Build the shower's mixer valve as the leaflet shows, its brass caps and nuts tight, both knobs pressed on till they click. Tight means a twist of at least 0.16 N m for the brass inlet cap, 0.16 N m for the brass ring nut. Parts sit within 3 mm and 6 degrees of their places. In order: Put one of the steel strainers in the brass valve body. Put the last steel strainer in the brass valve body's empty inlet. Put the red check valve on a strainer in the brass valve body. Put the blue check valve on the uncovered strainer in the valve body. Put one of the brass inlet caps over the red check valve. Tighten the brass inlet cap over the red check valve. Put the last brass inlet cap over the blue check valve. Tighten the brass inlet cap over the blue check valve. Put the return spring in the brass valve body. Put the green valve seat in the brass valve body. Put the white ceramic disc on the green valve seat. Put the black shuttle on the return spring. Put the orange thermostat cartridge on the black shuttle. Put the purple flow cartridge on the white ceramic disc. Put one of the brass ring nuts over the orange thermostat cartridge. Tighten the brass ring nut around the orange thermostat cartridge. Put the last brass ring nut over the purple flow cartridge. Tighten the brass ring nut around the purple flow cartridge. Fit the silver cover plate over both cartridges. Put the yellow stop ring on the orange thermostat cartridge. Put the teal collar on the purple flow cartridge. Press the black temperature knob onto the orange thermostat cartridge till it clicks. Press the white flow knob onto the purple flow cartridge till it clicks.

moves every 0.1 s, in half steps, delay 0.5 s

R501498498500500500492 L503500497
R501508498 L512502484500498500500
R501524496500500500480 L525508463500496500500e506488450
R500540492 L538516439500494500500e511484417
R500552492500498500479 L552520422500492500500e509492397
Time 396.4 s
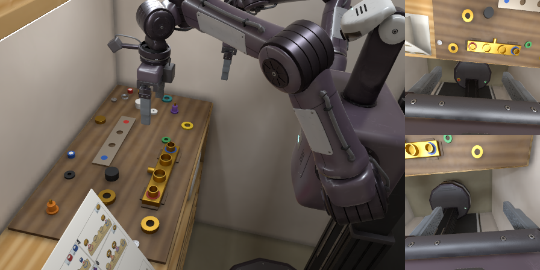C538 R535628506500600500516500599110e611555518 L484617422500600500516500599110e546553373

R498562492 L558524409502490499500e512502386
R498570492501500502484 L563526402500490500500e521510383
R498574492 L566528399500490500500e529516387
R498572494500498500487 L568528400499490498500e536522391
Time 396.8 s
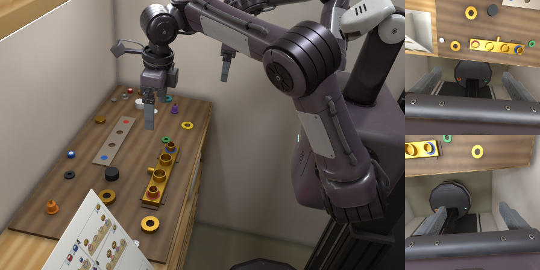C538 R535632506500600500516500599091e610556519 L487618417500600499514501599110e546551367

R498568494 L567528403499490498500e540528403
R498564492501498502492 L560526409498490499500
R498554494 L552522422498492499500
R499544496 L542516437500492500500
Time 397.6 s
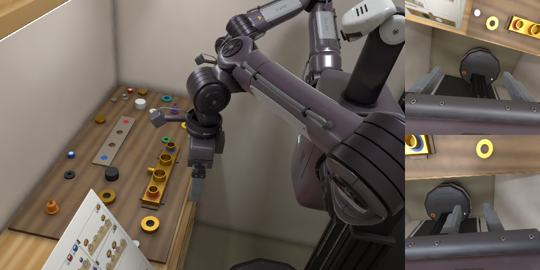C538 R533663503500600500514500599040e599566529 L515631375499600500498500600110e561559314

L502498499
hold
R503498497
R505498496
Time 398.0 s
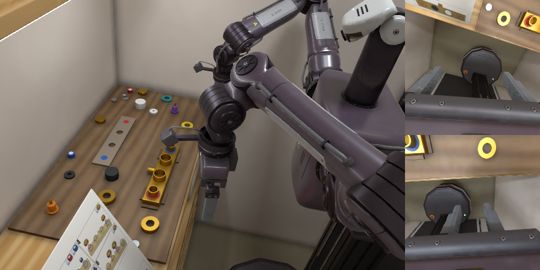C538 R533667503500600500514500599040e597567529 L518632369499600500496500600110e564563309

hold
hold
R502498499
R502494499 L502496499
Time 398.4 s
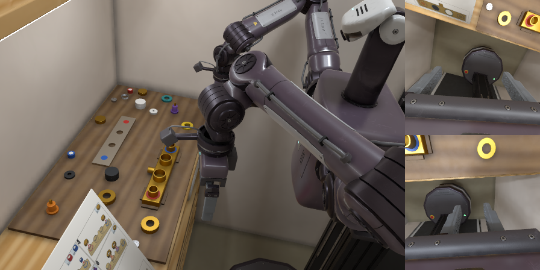C538 R533667503500600500514500599040e597567529 L518632369500600500496500600110e563562310

R502486499e495486497 L502488499e501486504
R502476499e495474497 L502476499e501472502
R502466499e494464500 L504466499e498464501
R504458499e496458499 L504458499e497458503
R502450499e499454496 L502450499e499454504
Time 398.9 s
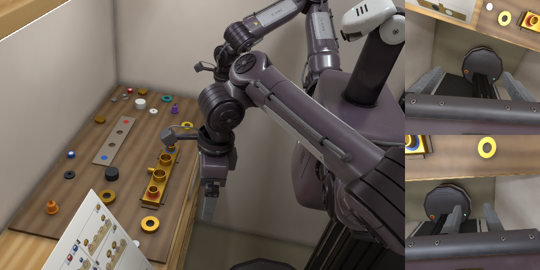C538 R533666502500600500514500599040e598567529 L518632369500600500496500600110e563562310

R502448499e499456496 L502448499e499456504
R502454499e498458499 L502454499e499458502
R502458499e496460499 L502458499e497458503
R502458499e496460499 L502460499e499458502
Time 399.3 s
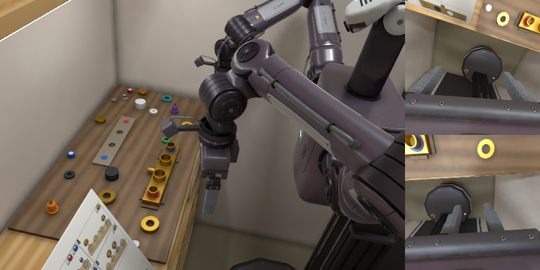C538 R533659502500600500514500599040e598560529 L518625369500600500496500600110e564555310

R504460499e496460499 L501462498e498460501
R504460499e496458499 L503460497e496460501
R502458499e493458498 L504458499e496458501
R502458499e493458498 L504458499e497458503
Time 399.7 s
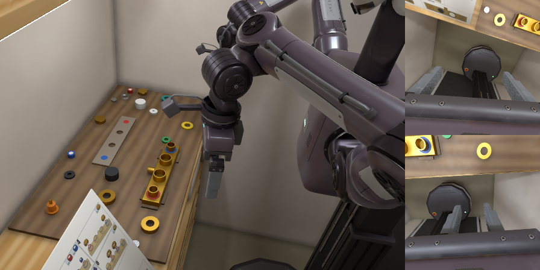C538 R533649502500600500514500599040e598550529 L518614370500600500496500600110e564545310

R502458499e495458497 L502458499e499458502
R504458499e496460499 L502460499e499458502
R504460499e494460500 L502460499e496460501
R502460499e494458500 L502460499e496460501
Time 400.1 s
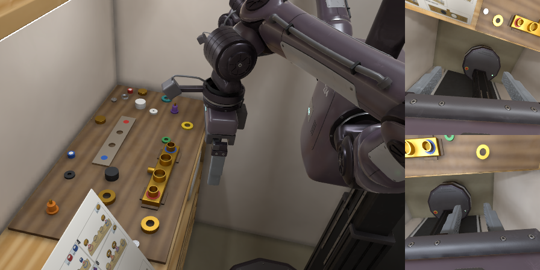C538 R533641502500600500514500599040e598544529 L518606369500600500496500600110e564539310

R502458499e495458497 L502458499e499458502
R502458499e495460497 L503458497e499458502
R504460499e496460499 L503460497e498460501
R504464499e492460500 L504466499e496462501
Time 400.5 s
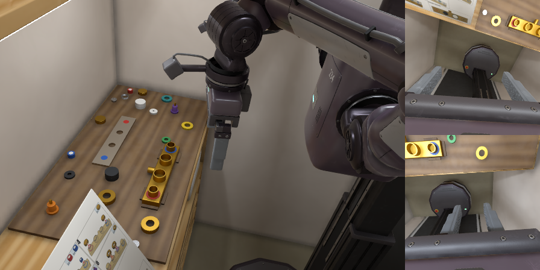C538 R533632502500600500514500599040e598535529 L518597370500600500496500600110e564529310

R502472499e488464502 L502474499e494464500
R502486499e490478501 L502484499e494478500
Le496494501
hold
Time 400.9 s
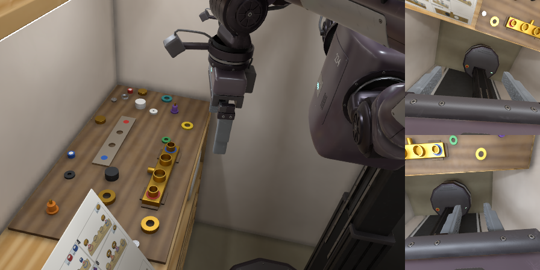C538 R533623503500600500514500599040e598526529 L518588369500600500496500600110e564520310

hold
hold
hold
B500500503
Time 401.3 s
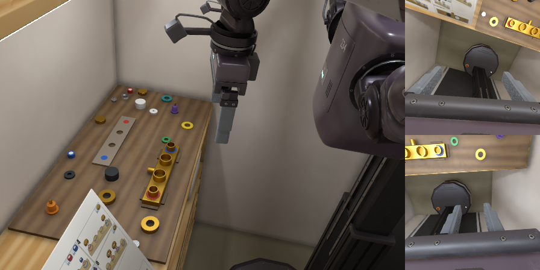C538 R533618503500600500514500599040e597519529 L518584369500600499496501600110e564514310

B500500512
B500501527
B499501542
B499501554
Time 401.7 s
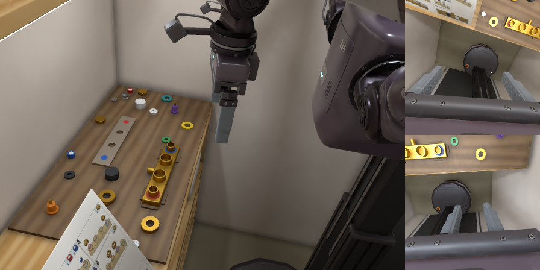C538 R533618503500600500514500599040e598519529 L518584369500600500496500600110e564514310

B499502562
B499502568
B499502570
B499502569
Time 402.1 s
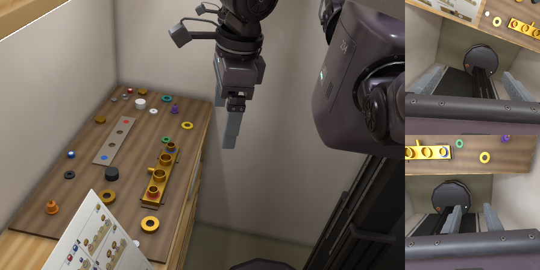C538 R528618498500600500508500600040e593519528 L520583365500600499491501600110e568514308

B499502564
B499501557
B499501547
B499501534
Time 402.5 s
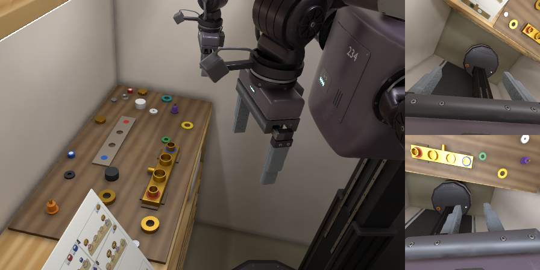C538 R512618475500600500486500599040e566519519 L534584343500600500469500595110e595514299

B500501520
R502498502
hold
hold
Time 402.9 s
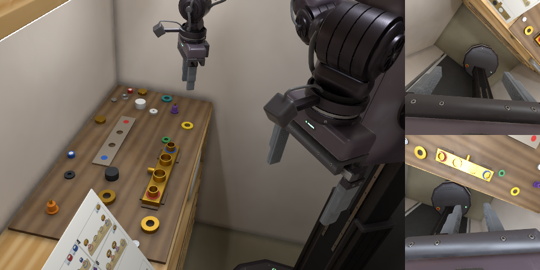C538 R503618457500600500470500595040e552519510 L546584330500600500454500589110e611514296

hold
hold
R504498499
hold
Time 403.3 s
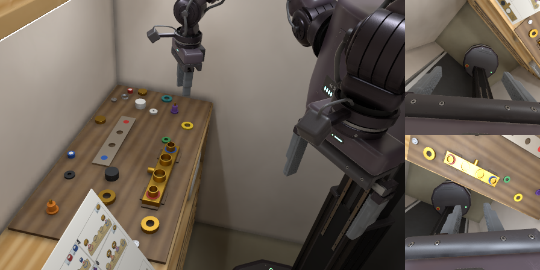C538 R501618451500600500465500594040e545519505 L551584327500600500449500586110e620514296

hold
L502500500
hold
E495501
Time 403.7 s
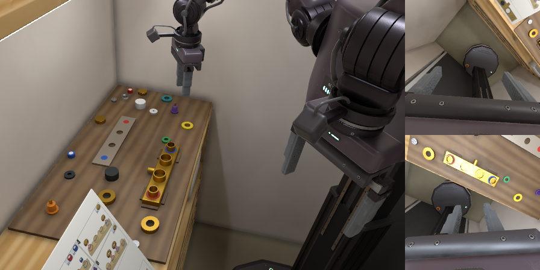C538 R501618451500600500465500594040e545519505 L551583327500600499449501586110e619514296

E474506
E442513
E412519
E395523
E398522
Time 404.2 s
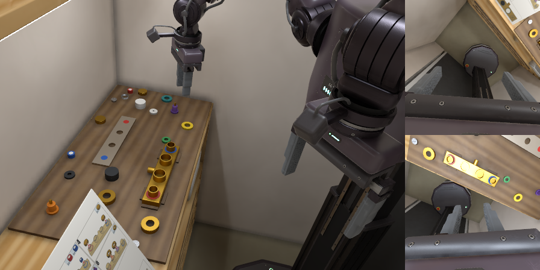C538 R501618451500600500465500594040e545519505 L551584327500600499449500586110e619514296

E421517
hold
hold
hold
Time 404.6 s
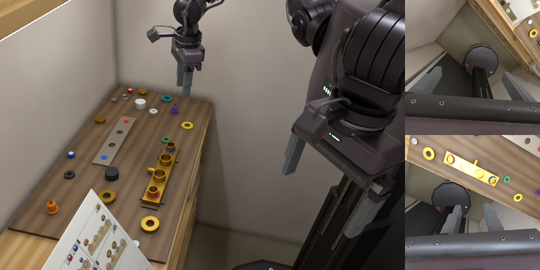C538 R501618451500600500465500594040e545519505 L551584327500600499449500586110e619514296

hold
hold
hold
hold
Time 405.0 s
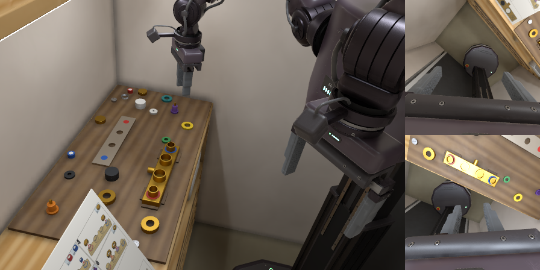C538 R501618451500600500465500594040e545519505 L551584327500600499449500586110e619514296

hold
R502500499498500501500
R499504498496500502500
R498508494494498502500
R494510492491498504500
R491514489488498507500
R488518486486498508500e495534524
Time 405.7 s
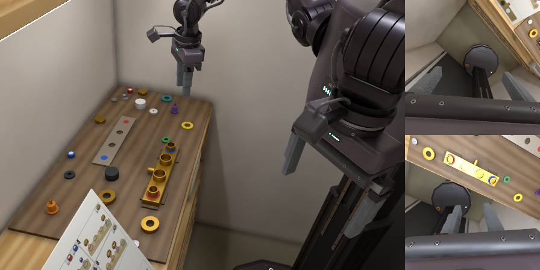C538 R501618451500600500465500594040e545519505 L551584327500600499449500586110e619514296

R486520482484498509500
R484522478480498510500
R484524476477498512500
R480526474478500514500e503562538
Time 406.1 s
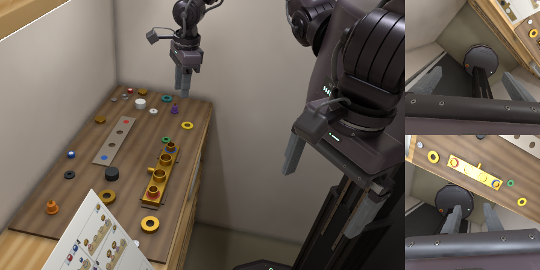C538 R500620450498600494464505593040e545521508 L551584327500600499449500586110e619514296

R479526470476502516500
R478524468475506517500
R480524467475508517500e510578528
R479524465475510517500
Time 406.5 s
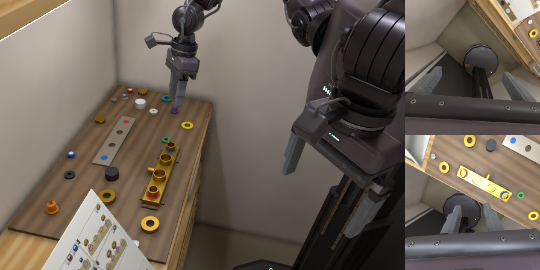C538 R495626445490597478462517591040e545532516 L551584327500600499449500586110e619514296

R477522466474512520500
R477520466475516519500
R480520467476520516500e522588510
R483520470478522516500e534614510
